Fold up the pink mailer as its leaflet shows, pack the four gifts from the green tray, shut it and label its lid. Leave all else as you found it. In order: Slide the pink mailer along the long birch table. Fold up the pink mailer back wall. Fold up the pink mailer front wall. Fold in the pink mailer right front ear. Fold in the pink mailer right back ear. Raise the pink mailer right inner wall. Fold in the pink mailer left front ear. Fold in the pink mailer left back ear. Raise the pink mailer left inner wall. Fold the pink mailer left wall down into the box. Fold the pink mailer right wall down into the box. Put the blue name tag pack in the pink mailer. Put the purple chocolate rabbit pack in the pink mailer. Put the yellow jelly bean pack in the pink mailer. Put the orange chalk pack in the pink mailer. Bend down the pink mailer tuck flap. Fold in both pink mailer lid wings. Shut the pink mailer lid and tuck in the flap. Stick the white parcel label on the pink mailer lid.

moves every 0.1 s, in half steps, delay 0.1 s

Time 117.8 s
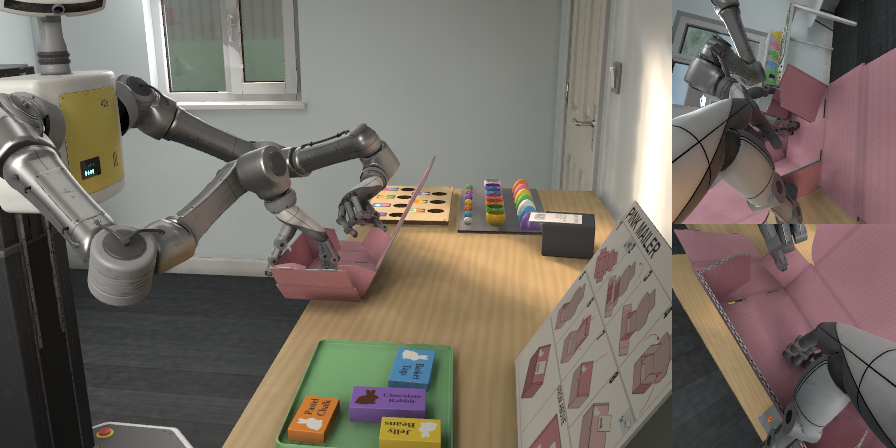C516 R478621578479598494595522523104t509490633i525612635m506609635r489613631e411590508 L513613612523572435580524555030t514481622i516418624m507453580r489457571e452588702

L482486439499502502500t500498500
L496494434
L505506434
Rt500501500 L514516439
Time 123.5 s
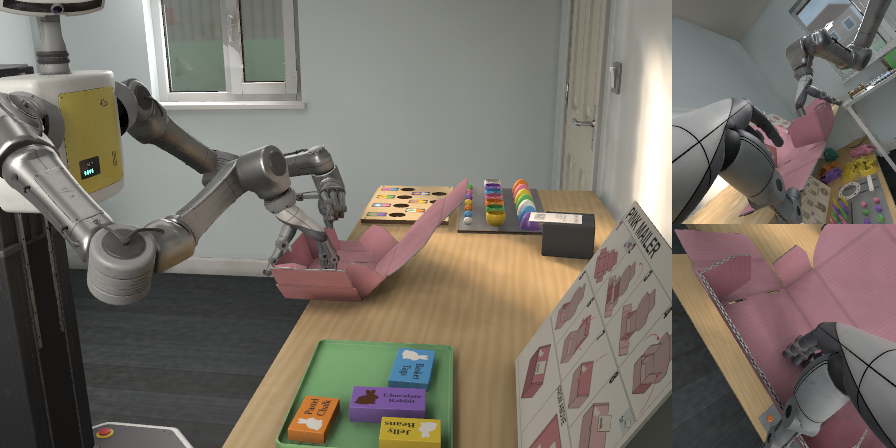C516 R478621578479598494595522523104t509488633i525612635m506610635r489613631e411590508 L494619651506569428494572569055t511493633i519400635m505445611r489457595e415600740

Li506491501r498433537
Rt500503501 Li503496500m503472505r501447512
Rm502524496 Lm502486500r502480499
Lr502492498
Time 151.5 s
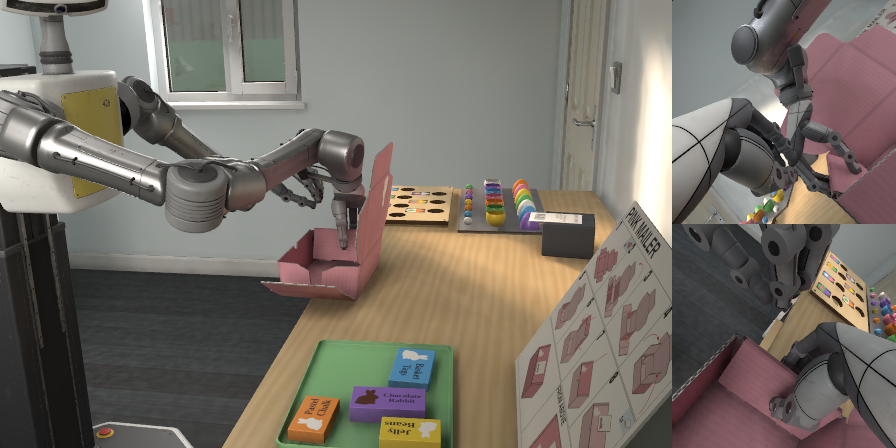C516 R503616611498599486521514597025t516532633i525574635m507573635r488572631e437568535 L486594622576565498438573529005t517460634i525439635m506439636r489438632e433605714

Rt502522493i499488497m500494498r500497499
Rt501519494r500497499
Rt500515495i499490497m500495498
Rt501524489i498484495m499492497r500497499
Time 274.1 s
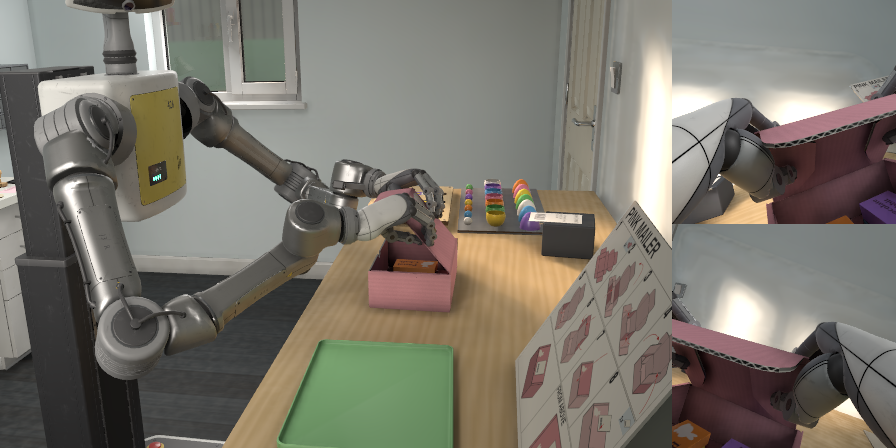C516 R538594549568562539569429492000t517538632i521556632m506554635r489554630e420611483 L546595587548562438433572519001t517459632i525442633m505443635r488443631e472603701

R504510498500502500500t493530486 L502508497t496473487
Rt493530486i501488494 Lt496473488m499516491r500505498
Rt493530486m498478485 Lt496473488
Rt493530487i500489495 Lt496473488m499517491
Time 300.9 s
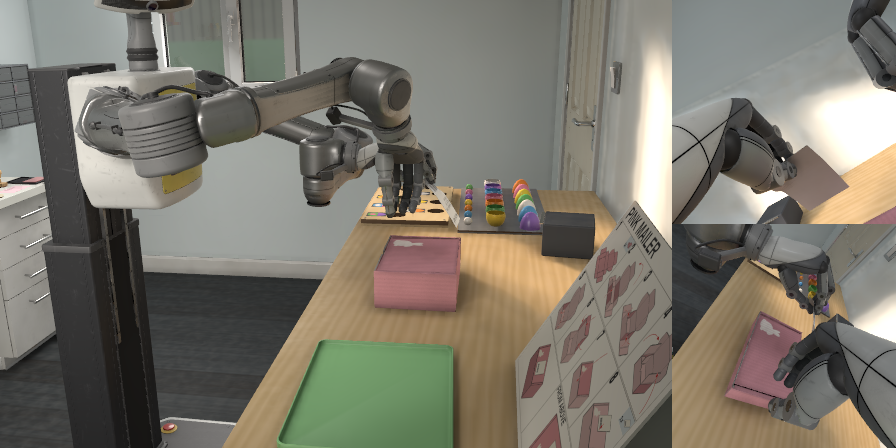C516 R524578538496600492543509590022t515532634i525569635m507570635r489570631e439534480 L544575582576562483439578514000t518455633i524444635m506443635r489447630e506575680

L499500502t498488495
Lt498487495m500504498
Lt497487495
Lt497487495
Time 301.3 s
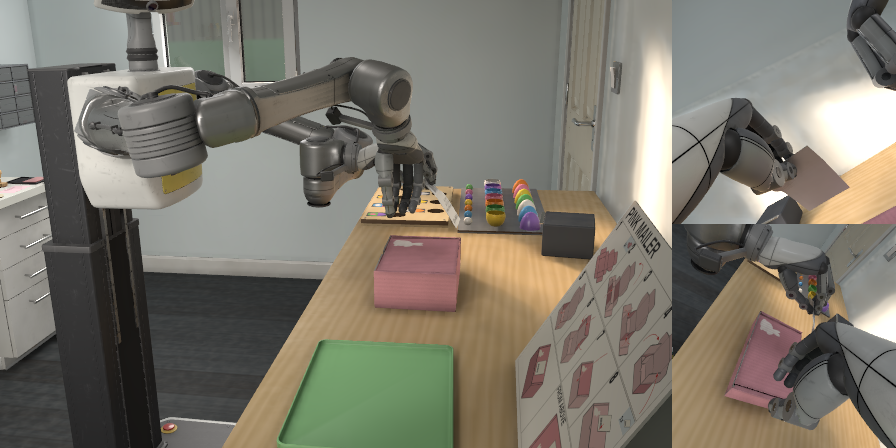C516 R524578538496600492544509590022t515532634i525569635m507570635r489570631e439534480 L544576582576562483439578514000t518456633i524444635m506443634r489447630e506575680

Lt497487495
Lt497487495
Lt497487495 B499496500
Lt497487495 B496484500
Lt497487495 B493469500
Lt497487495 B491459500
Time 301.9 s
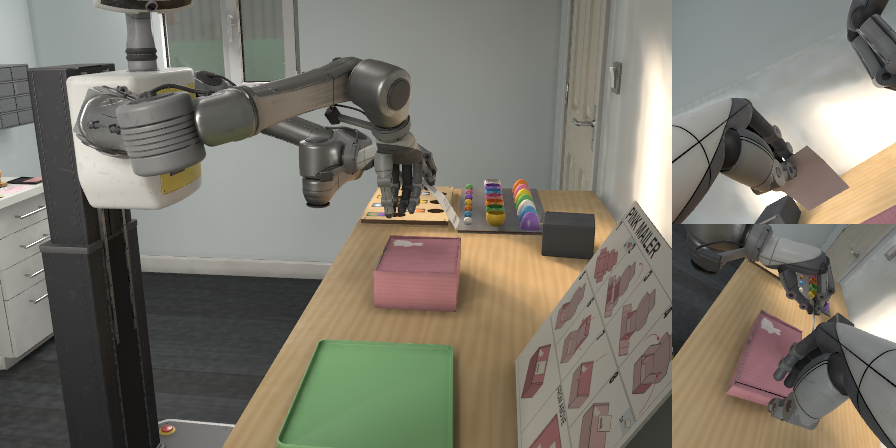C516 R522577535496600491543510590022t515532634i525569635m507570635r489570631e437534475 L542576578576563482439578514000t518456633i524444635m507443634r489447630e504575675

Lt497487495 B491459500
Lt496487495i499509496 B493470500
Lt496487495 B497486500
Lt496487495i499508497
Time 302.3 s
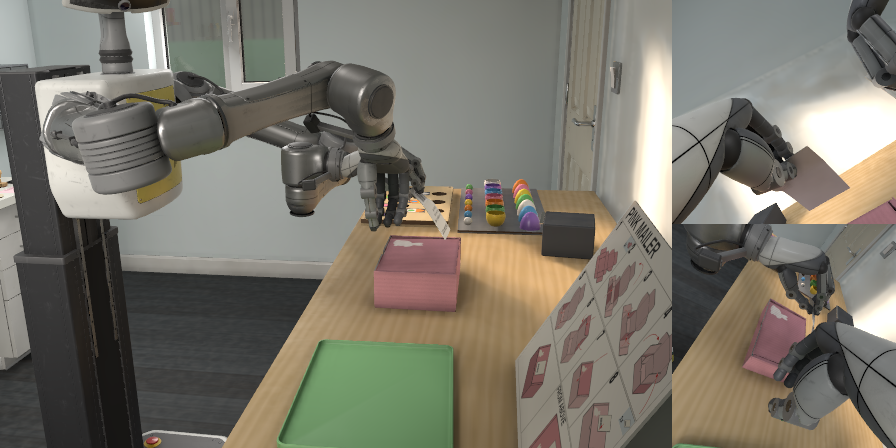C516 R515578519496600493544508590022t515532634i525569635m507570635r489570631e432534463 L536575562576562483439578515000t518456633i525445635m507443635r489447630e498575663

Lt496487495
Lt496487495
Lt496488496
Lt496488496
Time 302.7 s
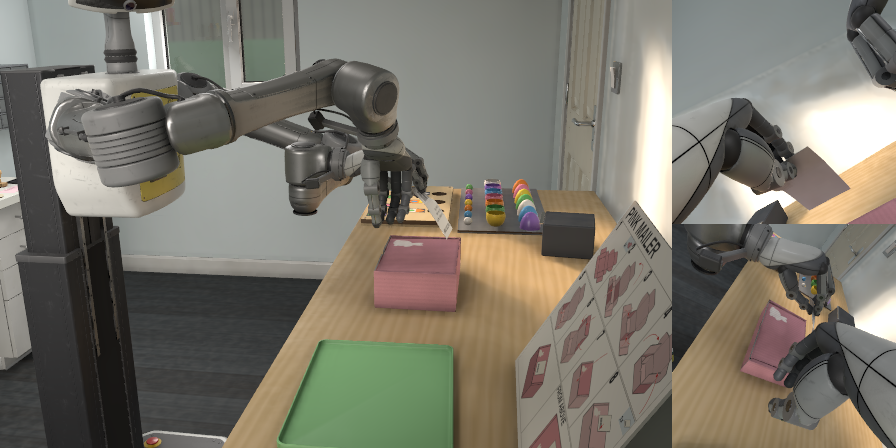C516 R516578522496600492543509590022t515532634i525569635m507570635r489570631e432534463 L537576565576563483439578514000t518456633i525445635m507443635r489447630e499575663

Lt496487495
Lt496487495
Lt496487495
Lt496488495
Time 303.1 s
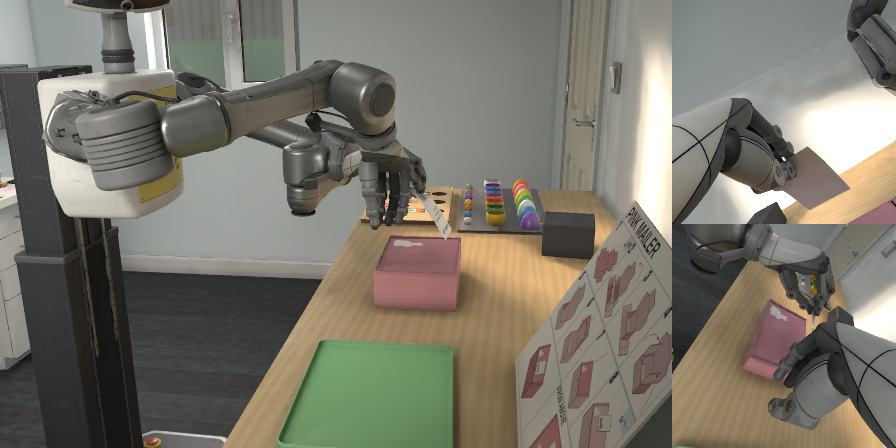C516 R516578521496600492543509590022t515532634i525569635m507570635r489570631e432534463 L537576565576563483439578514000t518456634i526444635m507443635r489447630e499575663

Lt496488495
L497510501t496488495
L498532503t496487496
L500548504t496487496
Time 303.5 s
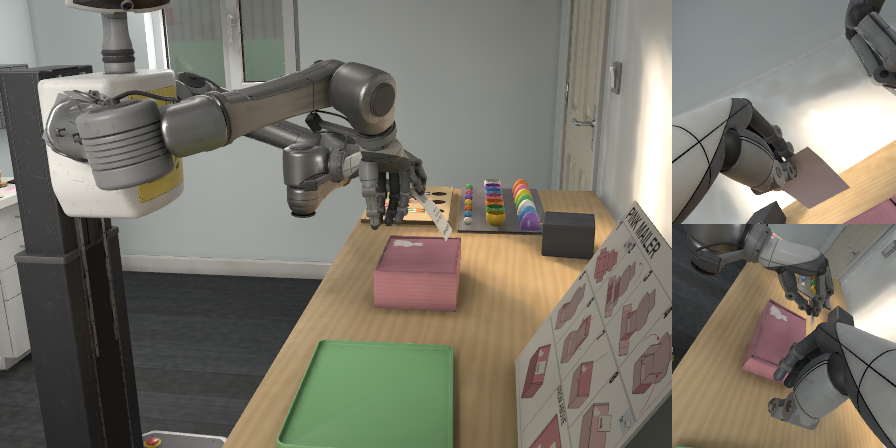C516 R516578521496600492544509590022t515532634i525569635m507570635r489570631e432534463 L537579565576563483439578514000t518456633i525445635m507443635r489447630e498577663

L497554505t496487495e488526505
R505502512500498500500 L490554506t496488495e488524505
R515510527500496500500 L484548507t495488495e488524505
R531520547498494499500 L479544509t495488495e486526504
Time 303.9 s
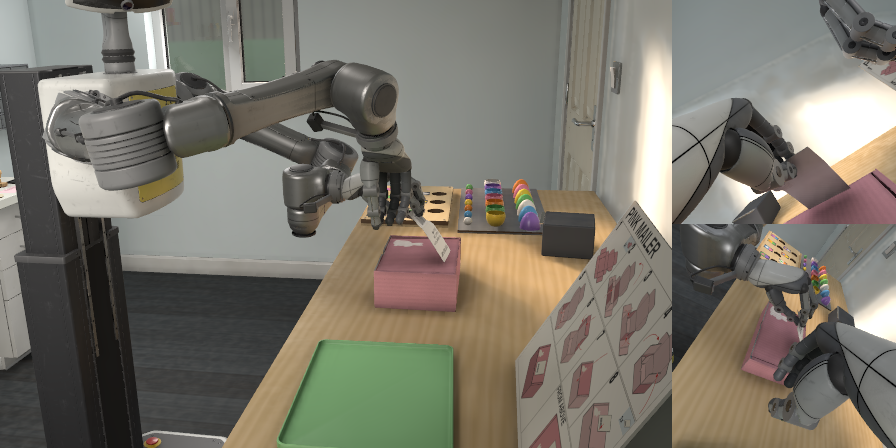C516 R517578523496600492543509590022t515532634i525569635m507570635r489570631e432534464 L536588565576562483439578514000t518456634i526444635m507443635r489447630e496581664

R546530568499490497500 L474540508t495488496e487526502
R556536583499488497500 L474538508t495488496e487524502
R561538588499488497500 L480536507t495488496e488522500
R561538588499488497500 L483532506t495487495e488520500
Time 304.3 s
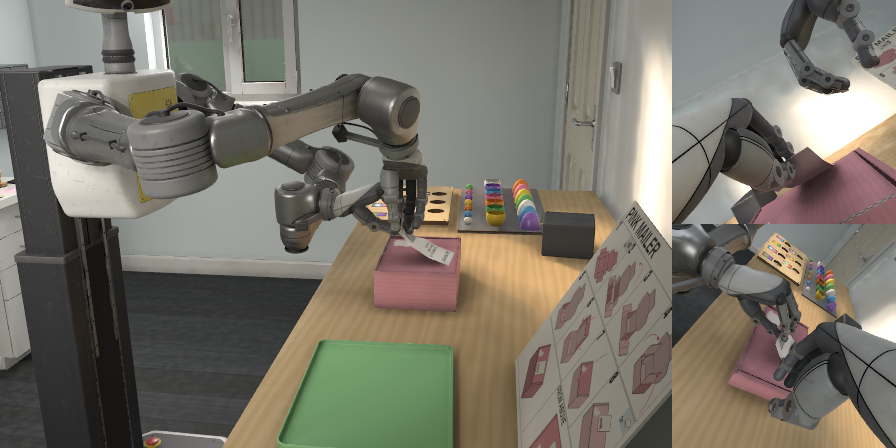C516 R527585536497600492536509593022t515532634i525569635m507570635r489570631e444539471 L531597566576562483439578514000t518456634i526445635m507443635r489447630e493586665

R559540587500488496500 L484532504t495487495e488518500
R555540585500488496500 L489522503t495488495e493512501
R552542578500488496500 L494510503t495488495
R539548557499492497500 Lt495488495
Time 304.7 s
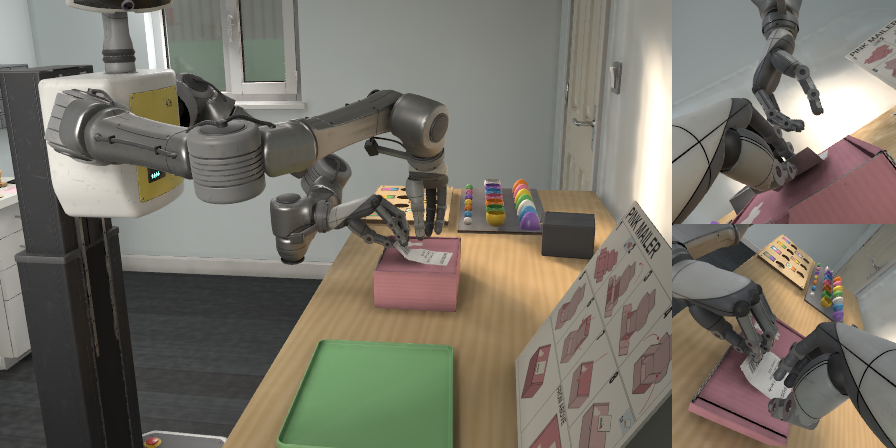C516 R539593553499600492528508596022t515532634i525569635m507570635r489570631e459544485 L529603567576562483439578514000t518456634i526445635m507443635r489447630e491590665

R522550531499496497500 Lt495488496
R506546510 Lt495487496m499505498
R499536502 Lt495487496
R499526502 Lt495487495
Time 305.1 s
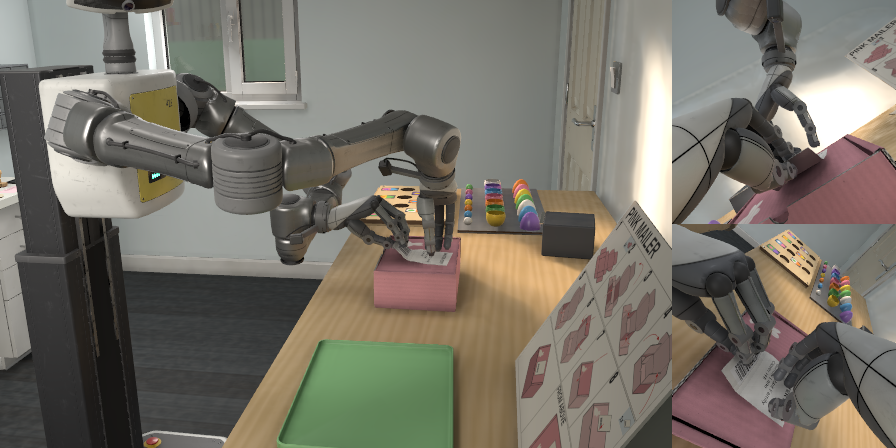C516 R543604559500600491526509596022t515532634i525569635m507570635r489570631e465551493 L529603567576562483439578514000t518456634i526444635m506443635r489447630e491590665

R499520502 Lt495487495m500506497
R497518501 Lt495487495i497509497
Lt495487495
Ri500503501 Lt495486494
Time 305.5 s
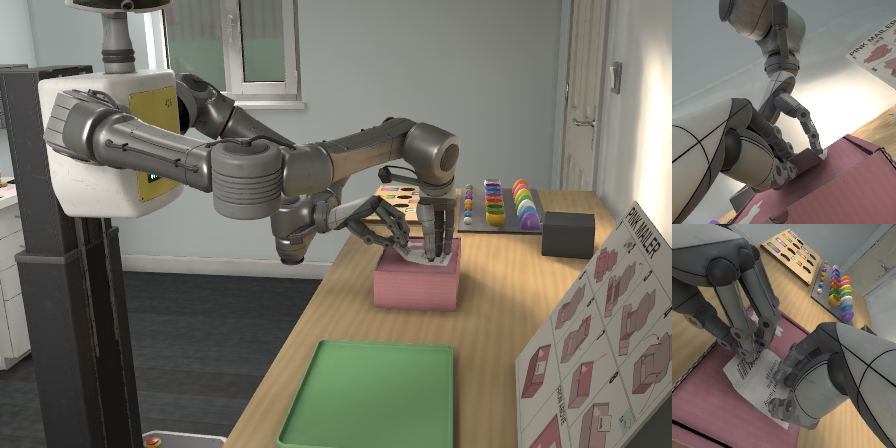C516 R544606560501600492526508596020t515532634i525566634m507570635r489570631e465553494 L529603567576562483439578514000t517456634i525445636m506443635r489446630e491590665

R498512496i500504502 Lt495486494
Ri501505502 L499498502t495486494
Ri501506502 Lt495486494i499509496
Ri501506502 L499498502t495486495
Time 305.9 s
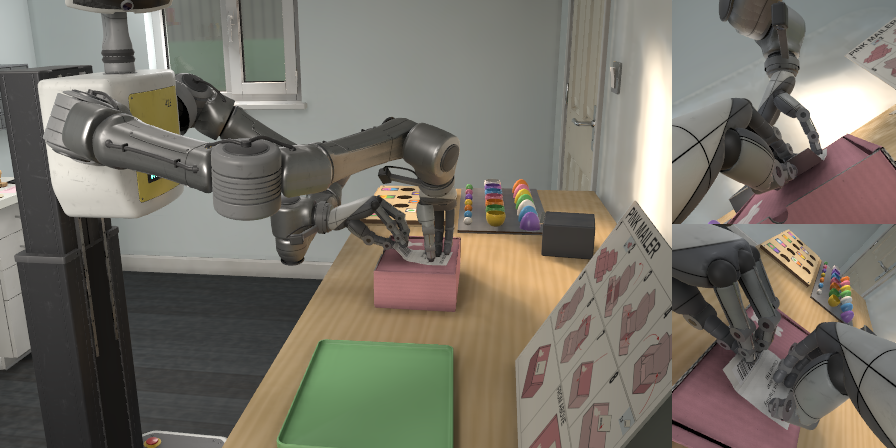C516 R544606560501600492526507596020t515532634i525567634m507570635r489570631e465553494 L529603567576562483439578514000t517456634i524445636m506443635r489446630e491590665

Ri500507502 Lt495486495
Lt495486495i498508497
Ri500508502 L499498502t495485495i498507497
Ri501508502 Lt495485495
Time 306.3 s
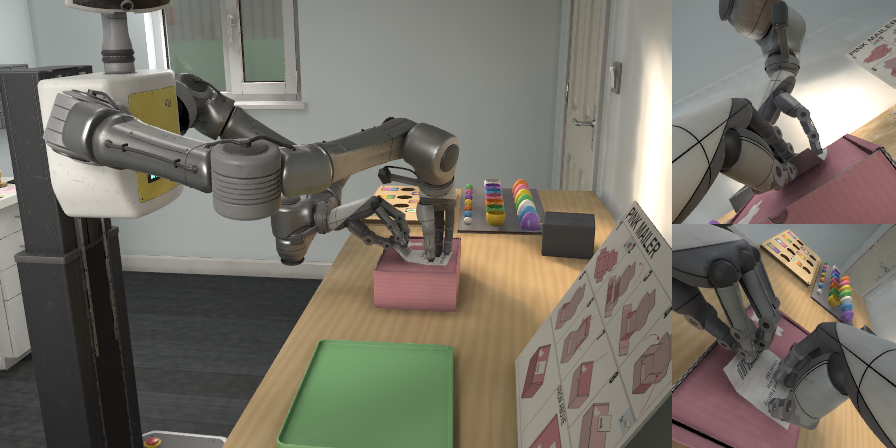C516 R543606560501600492526507596020t515532634i524567634m507570635r489570631e465553494 L529603567576562483439578514000t517456634i525445635m506443635r489446630e491590665

Ri501509503 Lt495486495i498508497
Lt495486495
Ri501509503 Lt496491497i499505498m500503499
Lt499498499i500501499m500501499r500501500
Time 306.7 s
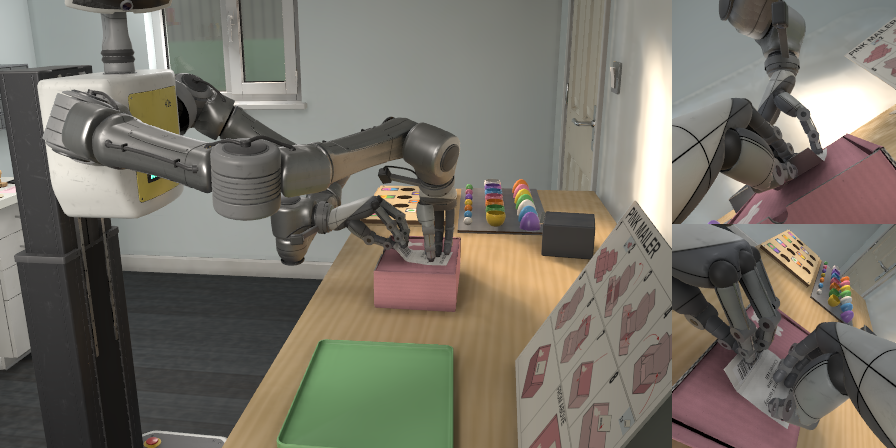C516 R543605559501600492526507596021t515532634i525567635m507570635r489570631e465553494 L529603567576562483439578514000t517456634i525445636m506443635r489446630e491590665

Ri501510502 Lt500501500i500499500m500499500r500499500
Ri501511502
Li500499500m500499500r500499500
Lt500500499i500498500m500498500r500499500
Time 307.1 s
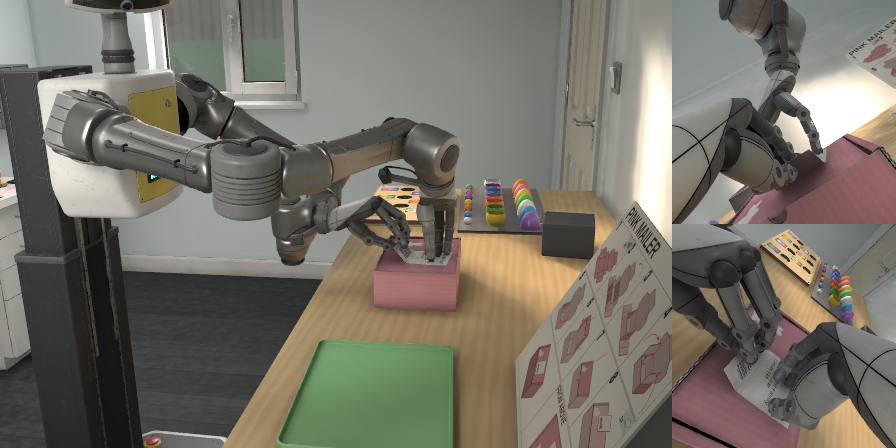C516 R543606559501600492526507596021t515532634i525568635m507570635r489570631e465553494 L529603567576562483439578514000t517459635i525444635m506442635r489444631e491590665

Lt500502499i500496500m500496500r500496500
Ri501511502 L499498502t499506499i500491500m500492500r500491500
Lt499508499i500491500m500493500r500490500
Lt499507499
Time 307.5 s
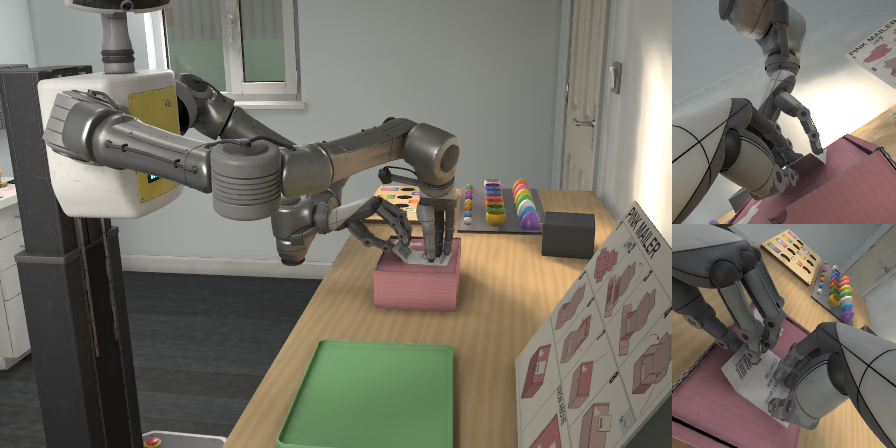C516 R543606559501600492526507596021t515532634i525568635m507570635r489570631e465553494 L529603567576562483439578514014t516466634i525436635m506435635r489436631e491590665

Ri500512503 Lr500496501
Lt500502500m500499500
Li499499500
Lt500499500
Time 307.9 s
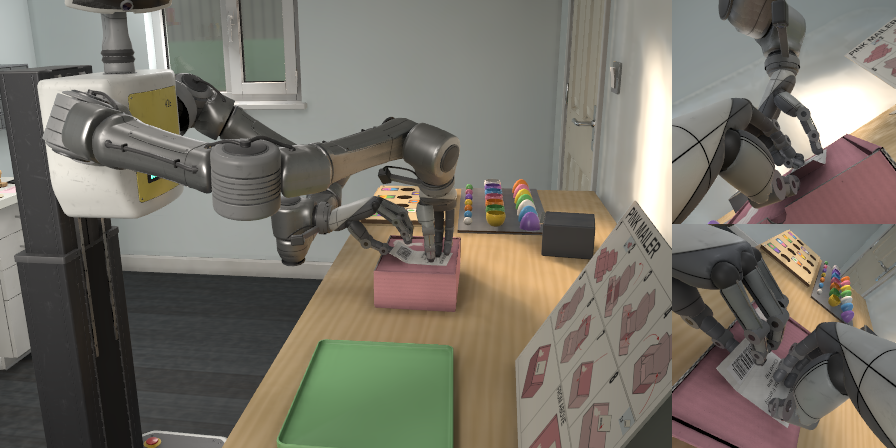C516 R543606559501600492525507596021t515532634i525568635m507570635r489570631e465553494 L529603567576562483439578514021t515470634i525433635m506433635r489432632e491590665

Lt500498500
Ri501513502
Lt500498500
Lt500498500
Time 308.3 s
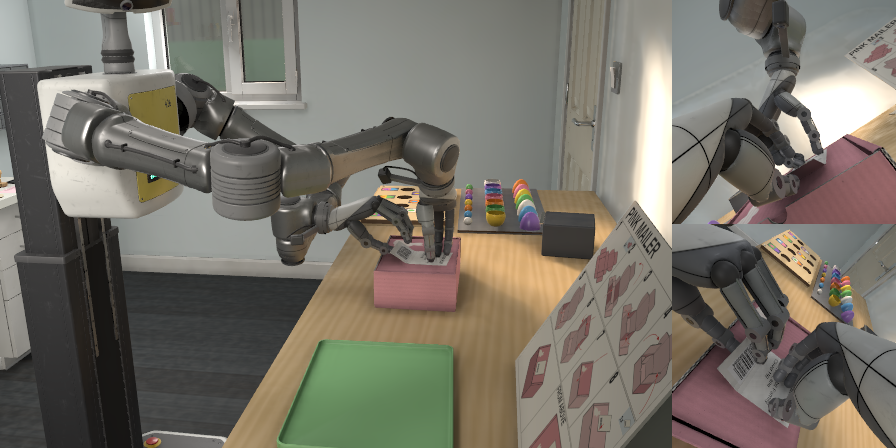C516 R543606559500600492525507596021t515532634i525569635m507570635r489570631e465553494 L529603567576562483439578514020t515469634i524433635m507433635r489432632e491590665

Lt500498500
L496498502t500498500
L488498505
L480498507t500498500
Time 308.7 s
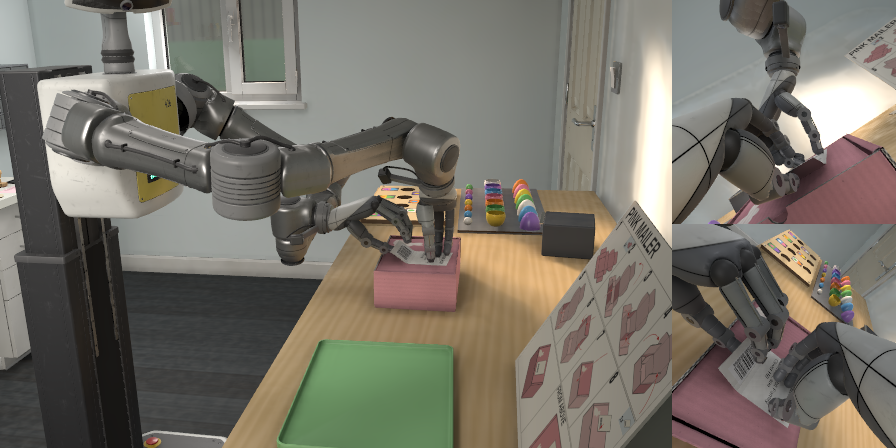C516 R543606559500600492525507596021t515532634i525569635m507570635r489570631e465553494 L529603567576562483439578514019t516468634i524433635m507433635r489432632e491590665

Ri501514502 L473496507
L466494508498502499500
Ri501512502 L457490510500508500500e499500513
L452488512501514503500e503494523
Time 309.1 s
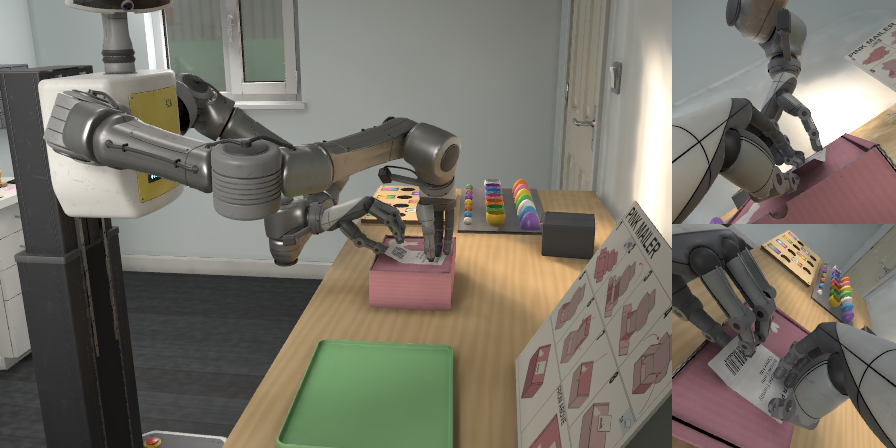C516 R543605560500600493525507597024t515532634i526573636m507570635r489570631e465553494 L523603568576562482440578515018t516467635i524433635m507433635r489432632e490592667

Ri500508502 L449484512501518503500e503492527
Ri499507502 L455486511501516503500e503494527
Ri499506502 L468488507t501497499
Ri498506502 L484490504499504502500
